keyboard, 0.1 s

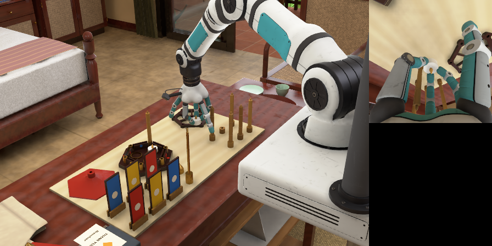R 12 782 1440, 7 99 8, 64 -11 76, 28, tips 0 -21 146, 93 -30 143, 13 19 146, -13 18 145, -94 -30 143. Base. Camera 875, -2 49 87, 100 4 0

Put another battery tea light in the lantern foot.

> a7 r21 s8 x15 index -1 0 1
